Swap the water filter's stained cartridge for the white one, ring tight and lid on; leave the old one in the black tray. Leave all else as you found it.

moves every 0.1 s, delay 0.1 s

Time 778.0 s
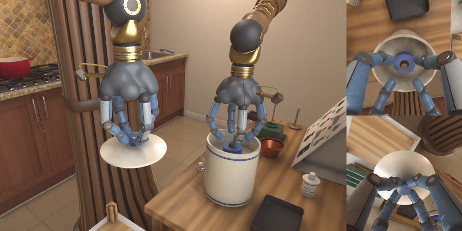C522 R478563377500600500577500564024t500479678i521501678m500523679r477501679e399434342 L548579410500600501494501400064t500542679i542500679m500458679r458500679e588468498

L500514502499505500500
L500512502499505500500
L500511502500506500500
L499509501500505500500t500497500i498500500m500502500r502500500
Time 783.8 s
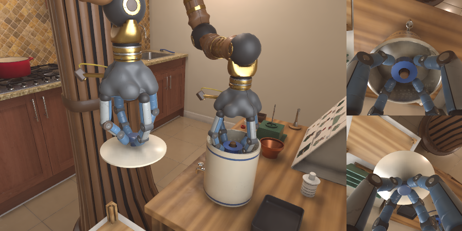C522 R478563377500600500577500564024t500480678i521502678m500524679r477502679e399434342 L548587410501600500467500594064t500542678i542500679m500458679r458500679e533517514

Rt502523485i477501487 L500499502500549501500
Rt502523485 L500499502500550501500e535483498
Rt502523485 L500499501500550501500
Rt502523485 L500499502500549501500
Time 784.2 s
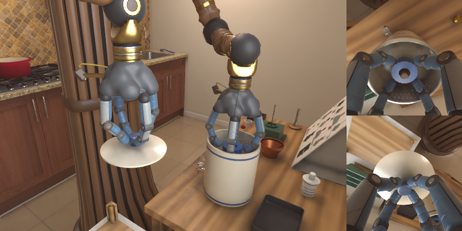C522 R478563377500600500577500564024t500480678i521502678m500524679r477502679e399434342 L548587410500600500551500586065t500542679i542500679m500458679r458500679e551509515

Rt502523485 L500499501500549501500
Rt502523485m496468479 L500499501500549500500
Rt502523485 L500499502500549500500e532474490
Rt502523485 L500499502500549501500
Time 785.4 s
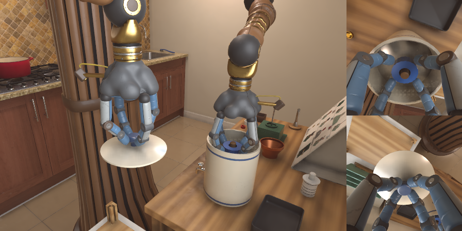C522 R478563377500600500577500564024t500480678i521502678m500524679r477502679e399434342 L548587410500600501529501404060t500540679i540500679m500461679r460500679e583477500

Rt502523485 L499499502500517501500t500501500i495500500m500501500r505500500
Rt502523485 L499499502499504500500i495500500m501499500r499500500
Rt502523485i478501487 Lt500494498i493500497m500508497r507500497
Rt502523485 Lt500484494i480500491m500521491r520500491
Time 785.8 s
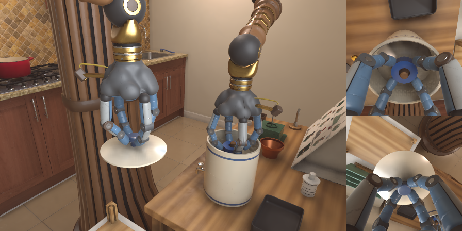C522 R478563377500600500577500564024t500480678i521502678m500524679r477502679e399434342 L548587410500600500504500400058t500539679i538500680m500462679r462500679e584474499

Rt502523485 Lt500476489i468500483m500532484r532499484
Rt502523485 Lt500475488i466500481m500533482r534499482
Rt502523485 L500499501500488500500t500476488i467500482r532499483
Rt502523485 L500498502500467500500r532500483
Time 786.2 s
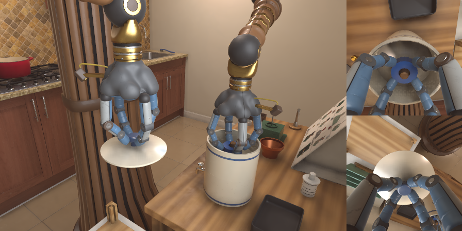C522 R478563377500600500577500564024t500480678i521502678m500524679r477502679e399434342 L548587410500600500504500400052t500536678i536500678m500465678r464500678e584475499

Rt502523485 L500498502500454500500
Rt502523485 L500499502500451500500
Rt502523485 L500498502500450500500
Rt502523485 L499498502500450500500
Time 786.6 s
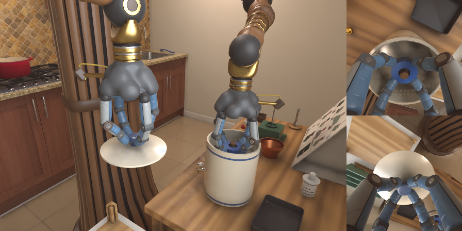C522 R478563377500600500577500564024t500480678i521502678m500524679r477502679e399433342 L548587410500600500561500421052t500536678i536500678m500464678r464500678e579484505

Rt502523485m496467479 L499499502500450500500
Rt502523485 L499499502500450499500e478522506
Rt502523485 L499498502501451499500
Rt502523485i478501488 L499498502500451500500
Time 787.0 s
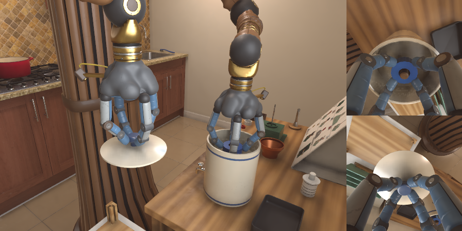C522 R478563377500600500577500564024t500480678i521502678m500524679r477502679e399433342 L548587410500600500600500497052t500536678i536500678m500464678r464500678e566497511

Rt502523485 L500499502500450500500
Rt502523485 L500498502500450500500
Rt502523485 L499498502500451499500
Rt502523485 L499499502500451499500
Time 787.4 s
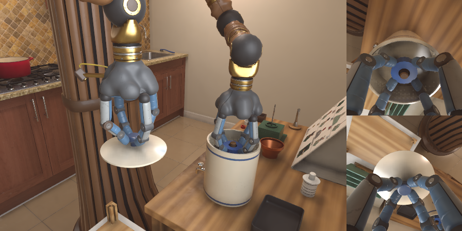C522 R478563377500600500577500564024t500480678i521502679m500524679r477502679e399433342 L548587410499600500580501561052t500536678i536500678m500464678r464500678e556506514

Rt502523485 L499498502500450500500e472515496
Rt502523485 L499498502500450500500
Rt502523485 L499498502500451499500
Rt502523485r532501479 L499498502500451499500
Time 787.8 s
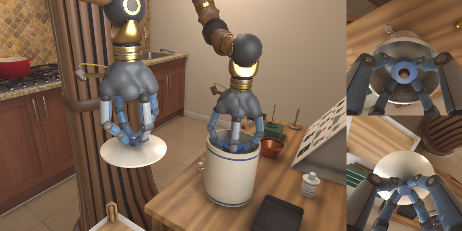C522 R478563377500600500577500564024t500480678i521502679m500524679r477502679e399433342 L548587410499600500514500599052t500536678i536500678m500464678r464500678e542514515

Rt502523485 L499498502500450500500e480507493
Rt502523485 L499498502500450500500
Rt503523485 L499498502500451500500i468499483m500534482r532502483
Rt503523485 L499498502500451499500
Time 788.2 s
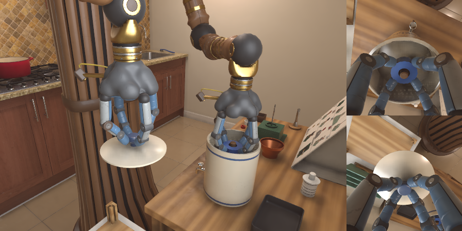C522 R478563377500600500577500564024t500480678i521502679m500524679r477502679e399433342 L548587410499600500441500581052t500536678i536500678m500464678r464500678e530518514

Rt503523485 L499498502500450499500
Rt503523485 L499498501500450500500e495501494
Rt503523485m496467478 L499498501500451500500
Rt503523485 L500498502500452500500
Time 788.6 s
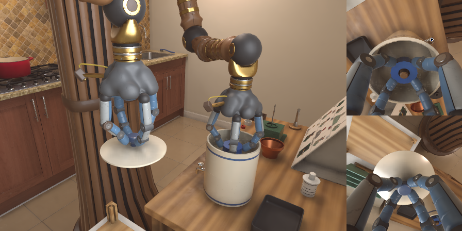C522 R478563377500600500577500564024t500480678i521502679m500524679r477502679e399434342 L548587410500600501400500506052t500536678i536500678m500464678r465500678e522520512

Rt503523485 L499498502500453499500t500487494i481499492m500520491r518501492
Rt503523485 L499498501500453499500t500499500i498500500m500502500r502500500
Rt503523485 L499498501500461500500t500501500i501500500m500499500r499500500
Rt503523485 L500498501499480500500t500501500m500498500r498500500
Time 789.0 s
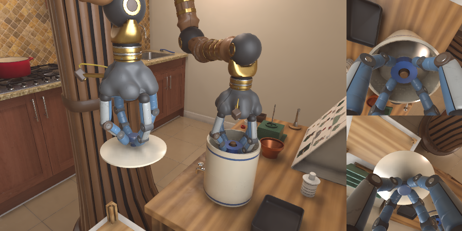C522 R478563377500600500577500564024t500480678i521502679m500524679r477502679e399434342 L548587410500600501417500444053t500537678i537500679m501464678r464500678e519521511

Rt503523485 L500498501499503500500t500501499i501499499m499498499r498500499e507498499
Rt503523485 L500498501500527500500t500502499i501499499r498500499e511497500
Rt503523485 L500498502500542500500i502500500m500498500r498500500
Rt503523485 L500499501500547500500i501500500m500499500
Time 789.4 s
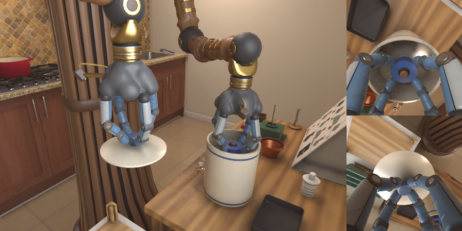C522 R478563377500600500577500564024t500480678i521502679m500524679r477502679e399434342 L548586410500600500412500453059t500539678i540499678m500461678r461500678e520520511

Rt503523485 L500499501500548500500e514497500
Rt503523485 L500499502500548500500m500499500r499500500
Rt503523485 L500499502500548500500i501500500r498500500
Rt503523485 L500499502500548501500t500501500i501501500m500498500e519495501
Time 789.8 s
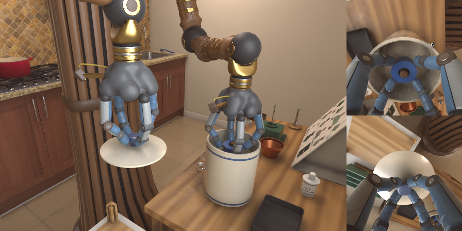C522 R478563377500600500577500564024t500480678i521502679m500524679r477502679e399434342 L548586410500600500401500516061t500540678i540499678m500460678r460500678e523520512

Rt503523485 L500500502500548501500t500501501
Rt503523485 L501501502500547500500t500501501
Rt503523485 L500501501500547500500t500498501i496500501m500504501r503500501e524492501
Rt503523485 L500500502500548501500t500496500i496500500m500504500
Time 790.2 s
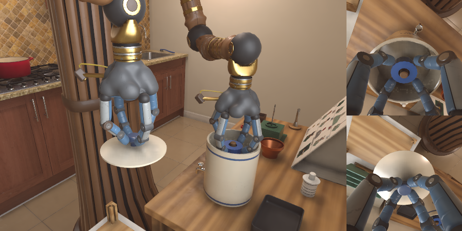C522 R478563377500600500577500564024t500480678i521502679m500524679r477502679e399434342 L548586410500600500439500579064t500541679i541500678m500458678r459500678e529519513

Rt503523485 L500499503500540501500t500495500i496500500m500504500r504500500
Rt503523485 L500499502500520500500t500495500i494500500m500505500r505500500
Rt503523485 L500499502500505500500t500499500i499500500m500501500r501500500
Rt503523485 Lt500493497i489500496m500511496r511500496
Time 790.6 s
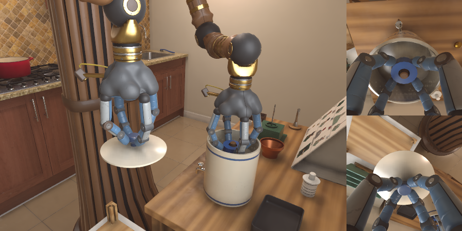C522 R478563377500600500577500564024t500480678i521502679m500524679r477502679e399434342 L548587410500600500489500599057t500537679i538500679m500461679r462500679e537516515

Rt503523485 Lt500484492i476500488m500524488r524500488
Rt503523485 Lt500477488i465500481m501535481r535500481
Rt503523485 Li467500482
Rt503523485 L500498501500492500500r533500483
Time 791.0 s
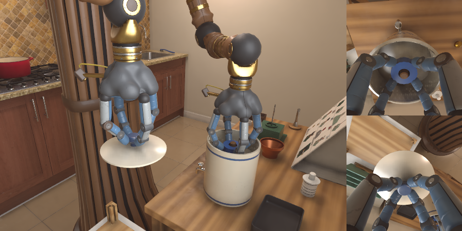C522 R478563377500600500577500564024t500480678i521502679m500524679r477502679e399434342 L548587410500600500490500599052t500535678i536500678m500463678r464500678e537516515

Rt503523485 L500497501500473500500m500533483e492502495
Rt503523485 L500497502499458500500m500532483
Rt503523485 L500497502500453500500
Rt503523485 L500496501500452500500e488502494
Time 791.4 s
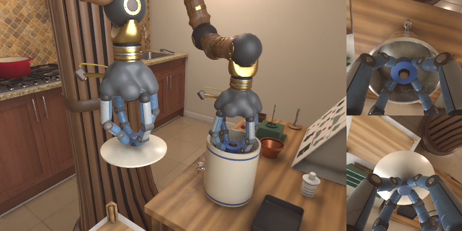C522 R478563377500600500577500564024t500480678i521502679m500524679r477502679e399434342 L548587410500600500454500589052t500535678i536500678m500464678r464500678e531518514

Rt503523485 L500496501500452499500e490502495
Rt503523485 L500496502500452499500e491502495
Rt503523485 L500495502500452499500e493501495
Rt503523485 L500495502500452499500e494501495
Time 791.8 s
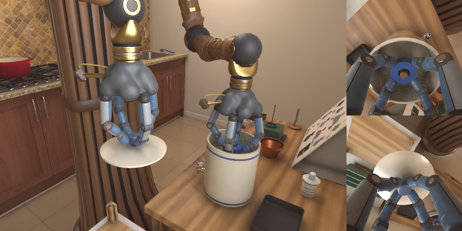C522 R478563377500600500577500564024t500480678i521502679m500524679r477502679e399434342 L548587410500600501406499534052t500535678i536500678m500464678r464500678e525520512

Rt503523485 L500495502499453500500e495501496
Rt503523485 L500494502499453500500
Rt503523485 L500495502500452500500
Rt503523485r532502480 L499499502500460500500
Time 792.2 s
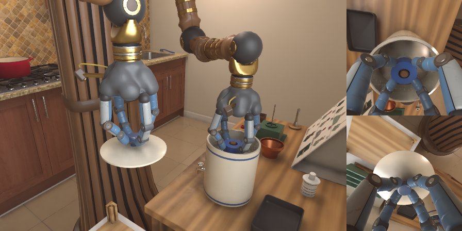C522 R478563377500600500577500564024t500480678i521502679m500524679r477502679e399433342 L548585410499600500408499461052t500535678i536500678m500464678r464500678e520520511

Rt503523485 L500500502500479499500
Rt503523485m495466478
Rt503523485i477502487
Rt503523485
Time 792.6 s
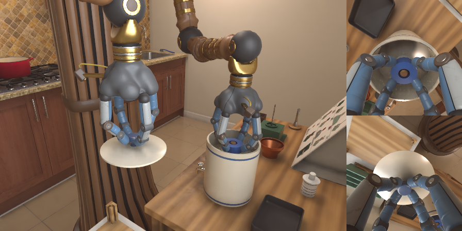C522 R478563377500600500577500564024t500480678i521502679m500524679r477502679e399434342 L548585410500600500428500430052t500535678i536500678m500464678r464500678e518521511

Rt503523485 L500495502500499500500
Rt503523485 L500486502500496500500
Rt503523485 L500476503500493500500
Rt503523485 L500469507500492500500
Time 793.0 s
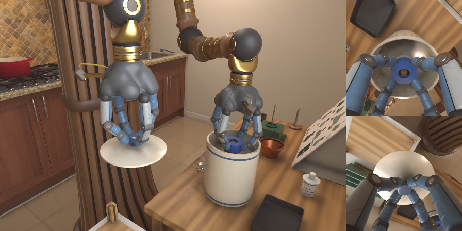C522 R478563377500600500577500564024t500480678i521502678m500524679r477502679e399434342 L548581410500600500431500427052t500535678i536500678m500464678r464500678e518521511

Rt503523485 L500467516500492500500
Rt503523485 L500470532500492501500
Rt503523485 L500477546501492501500
Rt503523485 L500487553501492500500r532499483
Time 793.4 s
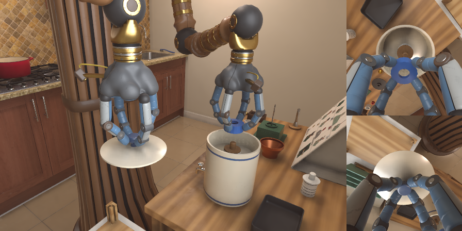C522 R478563377500600500577500564024t500480678i521502678m500524679r477502679e399434342 L548569417500600499440499420052t500535678i536500678m500464678r464500678e513522514

Rt503522485 L500496555501492500500
Rt503522485m496466477 L499504554501492500500
Rt503522485i477501487 L500514550502492500500
Rt503522486 L501527544502492499500e456496508
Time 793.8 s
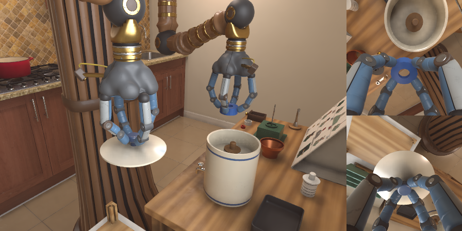C522 R477563377500600500577500564024t500480677i521502678m500524679r477502679e399434342 L549566440499600498451498413052t500535678i536500678m500464678r464500678e491525524

Rt503522486 L501539536502492499500e461495505
Rt503522486 L500546527501493500500
Rt503522486 L500550520501493499500
Rt503522486 L500552515501492499500
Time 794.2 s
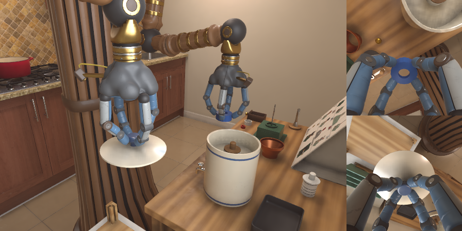C522 R478563377500600500577500564024t500480677i521502678m500524679r477502679e399434342 L549582456499600500461499408052t500535678i536500678m500464678r464500678e474523527

Rt503522486 L499553511500492499500
Rt503522486 L499552508500492499500
Rt503522486 L499549505500492499500
Rt503522486 L500543503499492499500
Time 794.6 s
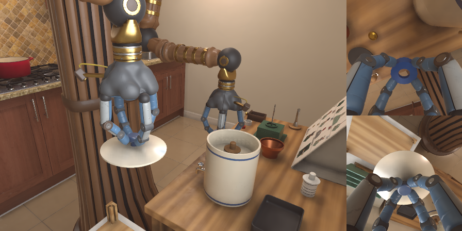C522 R478563377500600500577500564024t500480677i521502678m500524679r477502679e399434342 L549605460499600501473501404052t500535678i536500678m500464678r464500678e471522527

Rt503522486 L500535502499492499500
Rt503522486 L499526502499492500500
Rt503522486 L499518501499493500500
Rt503522486 L500512501499493499500
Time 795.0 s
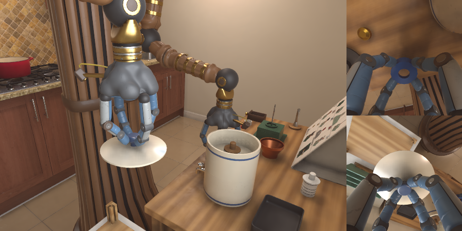C522 R478563377500600500577500564024t500480677i521502678m500524679r477502679e399434342 L549621461499600501486501401052t500535678i536500678m500464678r464500678e473522526

Rt503522486 L500508502500493499500t500487494i479500490m501520491r520499491
Rt503522486 L500504502500496500500t500498499i496500499m500504499r504500499
Rt503522486 L500501501t500501500i501500500m500499500r499500500
Rt503522486 Lt500501500i501500500m500499500r499500500
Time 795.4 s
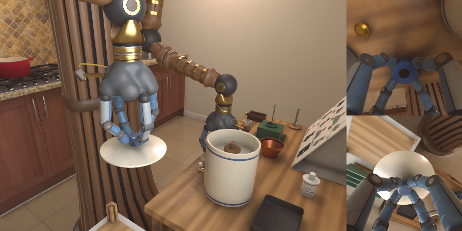C522 R478563377500600500577500564024t500480677i521502678m500524679r477502679e399434342 L549625461500600501495501400053t500536678i536500678m500463678r463500678e474523525

Rt503522486 Lt500502500i501500500m500499500r499500500
Rt503522486 Lt500502500i502500500m500498500r498500500
Rt503522486 Lt500507500i507500500m500493500r493500500
Rt503522486 Li508500500m500493500r492500500
Rt503522486 Lt500506500i506500500m500495500r494500500
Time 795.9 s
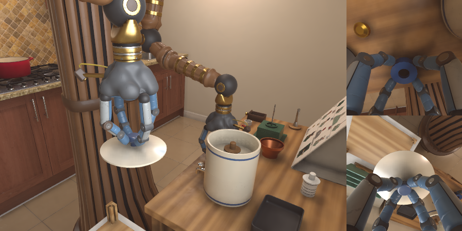C522 R478563377500600500577500564024t500480677i521502678m500524679r477502679e399434342 L549625461500600500495500400067t500543678i543500679m500456679r457500679e474523526

Rt503522486
Rt503522486 Lt500501501
Rt503522486
Rt503522486 L500500501
Rt503522486r531501480
Rt503522486
Rt503522486
Rt503522486 L500499501
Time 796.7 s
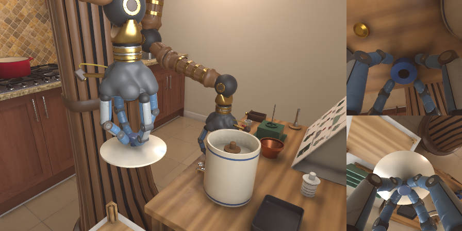C522 R478563377500600500577500564024t500480677i521502678m500524679r477502679e399434342 L549625461500600500495500400072t500545679i546500679m500454679r454500679e474523526

Rt503522486 L500491501500503500500
Rt503522486 L500480502500507500500t500498500i499500500m500501500r501500500
Rt503522486 L500471502500509500500t500492500i493500500m500507500r507500500
Rt503522486m495465476 L500465501500510500500t500487500i488500500m500511500r512500500
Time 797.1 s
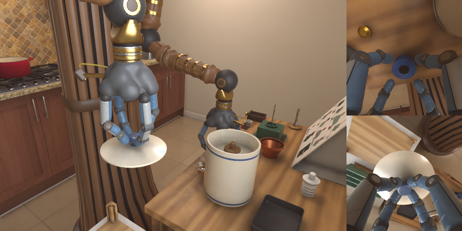C522 R478563377500600500577500564024t500480677i521502678m500524679r477502679e399434342 L549619461500600500488500401070t500544679i545500679m500455679r454500679e473522526

Rt503522486 L500458499500510500500t500487500i488500500m500511500r512500500
Rt503522486 L500453498500509501500t500487500i488500500m500512500r512500500
Rt503522486 L500451497500509501500t500494500i489500500m500511500r511500500
Rt503522486 L500451495501509501500t500495500i495500500m500505500r505500500e507501497
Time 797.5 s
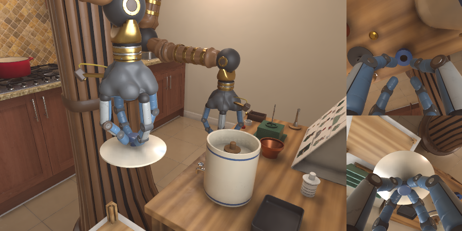C522 R478563377500600500577500564024t500480677i521502678m500524679r477502679e399434342 L549600460500600500473500404042t500528679i532500679m500467679r468500679e470522528

Rt503522486 L500451491501509501500i495500500m500505500r505500500e513503496
Rt503522486 L501452488500509500500t500496498i496500498m500504498r504500498
Rt503521486 L500455481500510501500t500500499i498500500m500503500r502500500
Rt503521486 L500458475501510501500t500501500m500501500
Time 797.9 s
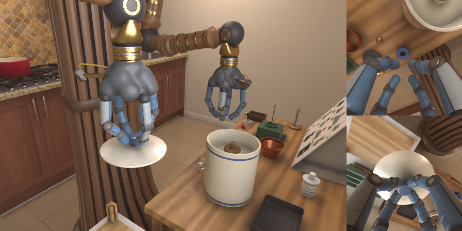C522 R478563377500600500577500564024t500480677i521502678m500524679r477502679e399434342 L549578455501600499460500408031t500524678i525500678m500474678r474500678e473522527

Rt503521486 L500467467501509501500
Rt503522486r531502480 L501478459500509501500
Rt503522487 L501489454500509501500
Rt503522487 L500496452500509501500
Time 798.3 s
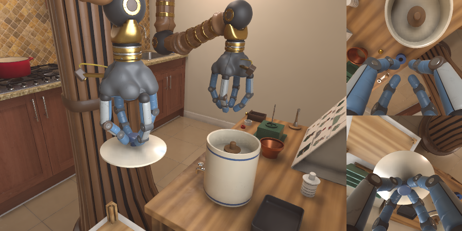C522 R478563377500600500577500564024t500480677i521502678m500523679r477502679e399434342 L549566438501600501447501415032t500526679i526500679m500474679r474500679e491525523

Rt503522487 L500500452499510501500
Rt503522486 L500501454499510501500
Rt503522486 L500504461498509501500
Rt503522486 L500507470498509501500
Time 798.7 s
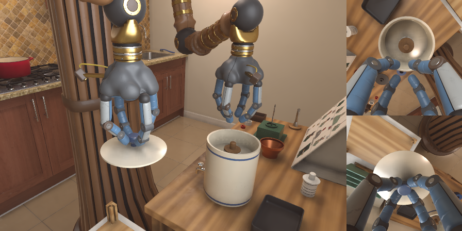C522 R478563377500600500577500564024t500480678i521502678m500523679r477502679e399434342 L548567415500600502434501425033t500526679i526500679m500474679r474500679e519521511

Rt503522486m496465476 L500510484498509500500
Rt503522486 L500512496498509500500
Rt503522486 L500509501499506501500
Rt503522486 L500503502499502500500
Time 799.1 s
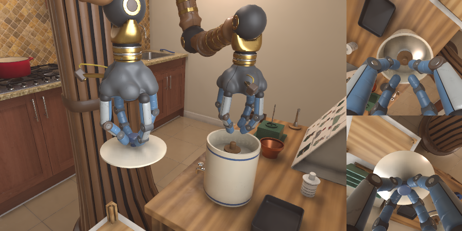C522 R478563377500600500577500564024t500480678i521502678m500523679r477502679e399434342 L548571410500600501425501433033t500526679i526500679m500474679r474500679e522520509

Rt503522486
Rt503522486
Rt503522486
Rt503522486 L500509502
